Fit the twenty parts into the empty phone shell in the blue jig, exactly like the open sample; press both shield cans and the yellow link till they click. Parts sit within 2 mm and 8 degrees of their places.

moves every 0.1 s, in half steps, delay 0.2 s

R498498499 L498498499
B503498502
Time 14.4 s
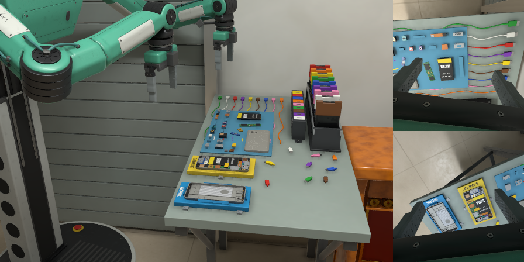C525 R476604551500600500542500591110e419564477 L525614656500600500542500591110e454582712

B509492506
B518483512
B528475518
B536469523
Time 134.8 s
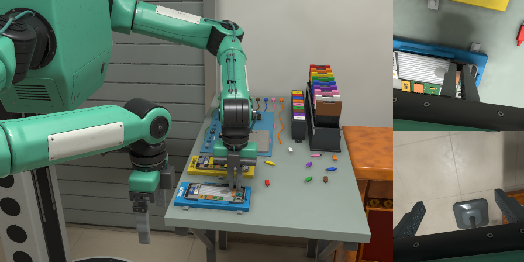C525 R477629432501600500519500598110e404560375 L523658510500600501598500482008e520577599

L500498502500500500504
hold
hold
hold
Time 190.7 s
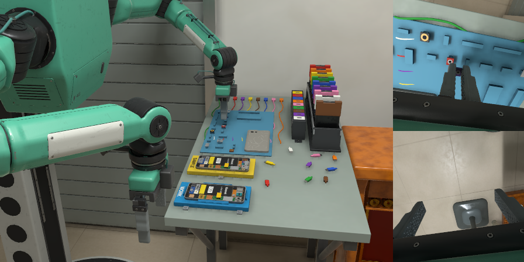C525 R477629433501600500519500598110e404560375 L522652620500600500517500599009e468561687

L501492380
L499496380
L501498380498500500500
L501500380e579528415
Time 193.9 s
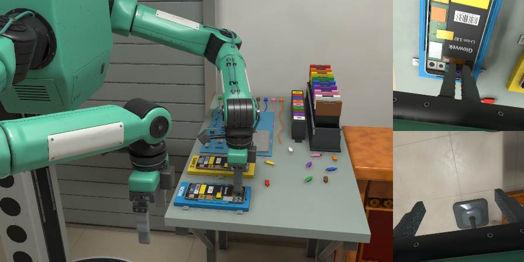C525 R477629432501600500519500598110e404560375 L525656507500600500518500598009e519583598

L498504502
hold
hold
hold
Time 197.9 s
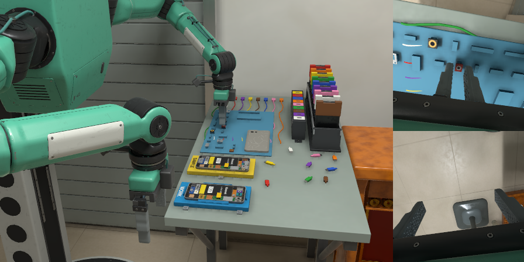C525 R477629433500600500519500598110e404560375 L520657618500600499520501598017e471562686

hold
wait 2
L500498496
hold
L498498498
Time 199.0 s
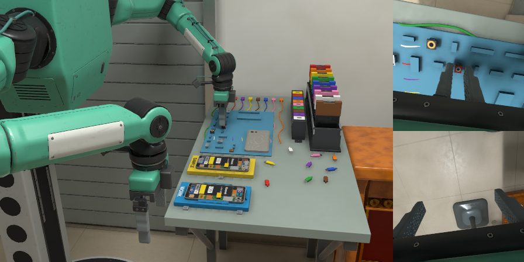C525 R477629433501600500519500598110e404560375 L520657618500600500519500598017e471562686

L498508500
L498508500
L498506500
hold
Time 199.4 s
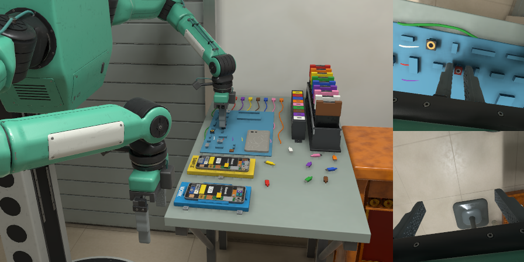C525 R477629433500600500519500598110e404560375 L520658618500600500518500598017e471563685

hold
hold
L500498500502500500497
L500498500500500500496
hold
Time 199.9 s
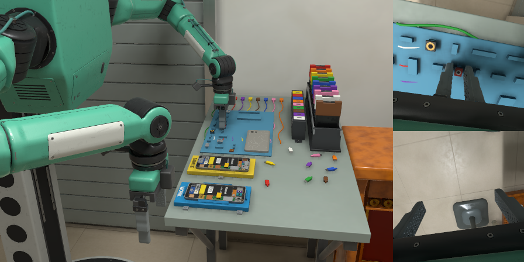C525 R477629433501600500519500598110e404560375 L520659618500600500518500598017e471563685

L498498502500500500497
hold
hold
hold
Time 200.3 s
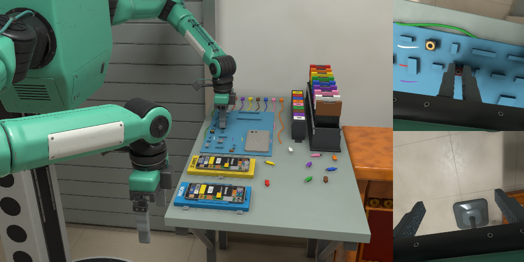C525 R477629433500600500519500598110e404560375 L520659618499600500518500598012e472563685

L498500500
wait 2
L498498500
L498492500
L498482500
L498470490
L498462470
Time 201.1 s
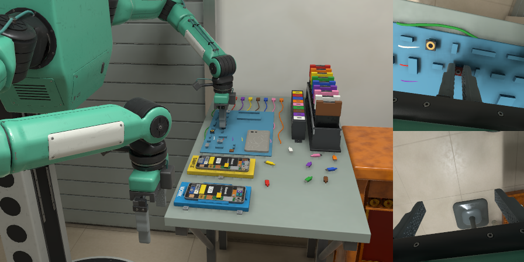C525 R477629433500600500519500598110e404560375 L520658618499600500518500598012e472563685

L501464442
L503472412e560510463
L501480392e576514449
L501488384e585522433
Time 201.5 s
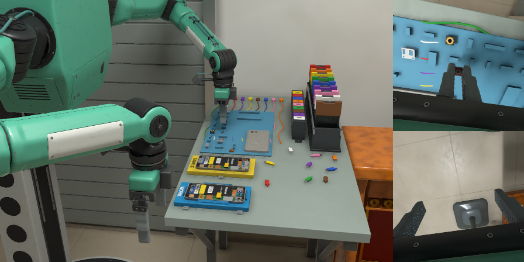C525 R477629433501600500519500598110e404560375 L521651609500600500518500598012e474563684

L501494382e585524425
L501498380
L501498382
L501498382
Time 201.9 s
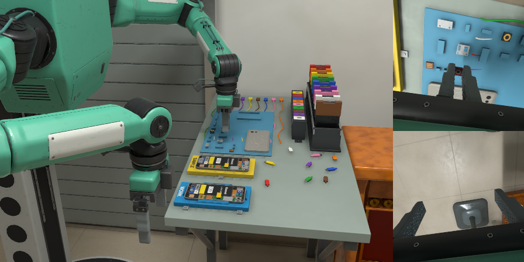C525 R477629433500600500519500598110e404560375 L521649584499600500518500598012e491567670

L501498382
L501500382e561518395
L499500382
L501498382
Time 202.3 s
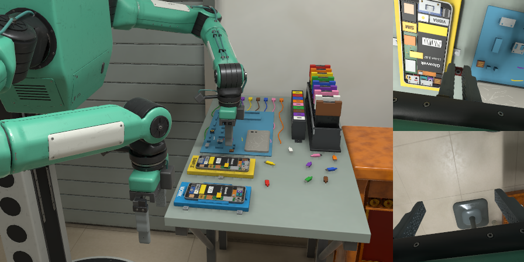C525 R477629432500600500519500598110e404560375 L522649559499600501518500598012e506573650

L501498382
L501498382e531512386
L501498384
L501498384
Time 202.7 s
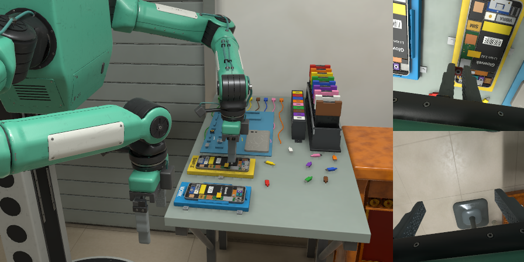C525 R477629432500600500519500598110e404560375 L523650533499600501518500598012e516577627

L501504392
L501512406
L501522430
L498530456e494512450
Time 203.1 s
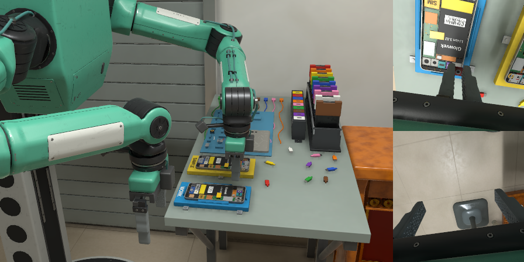C525 R477629432500600500519500598110e404560375 L523650509499600501518499598012e520580602

L500526480e496508472
L500512496e496508490
Le498504498
hold
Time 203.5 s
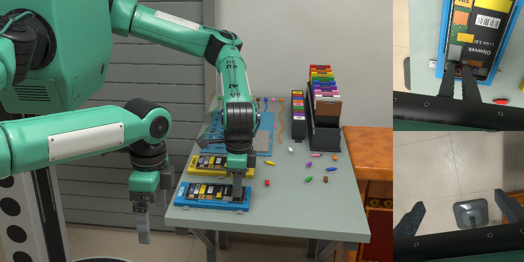C525 R477629432501600500519500598110e404560375 L524656500499600501518499598012e519582591

hold
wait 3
L498498504
hold
hold
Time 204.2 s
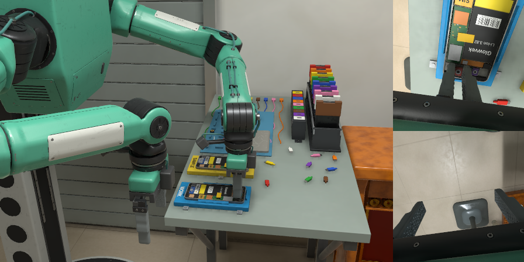C525 R477629432501600500519500598110e404560375 L524656500499600500518500598012e518583591

hold
L500500502
L500502502
L498504502
L498506502
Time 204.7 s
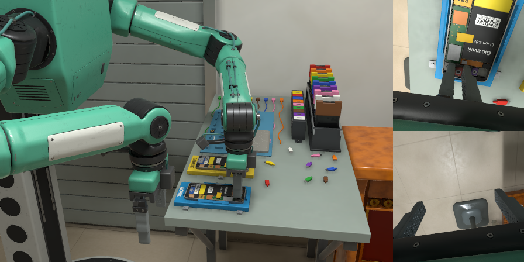C525 R477629432501600500519500598110e404560375 L524656500499600500518500598012e518583591

hold
hold
hold
L498496502
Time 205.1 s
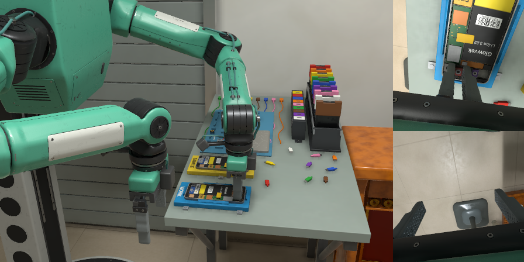C525 R477629432501600500519500598110e404560375 L524658500499600500518500598012e518584591

L498494500
L498498500
L498502502
hold
hold
